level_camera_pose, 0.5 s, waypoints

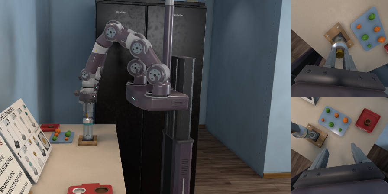R -356 393 1883, -28 91 -31, -74 0 67, 72. L -304 418 1692, 0 100 0, -76 0 65, 25. Base. Camera 1456, 1 18 98, 100 -4 0
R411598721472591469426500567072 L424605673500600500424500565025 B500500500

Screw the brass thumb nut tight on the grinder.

L424605673500600500504500600035
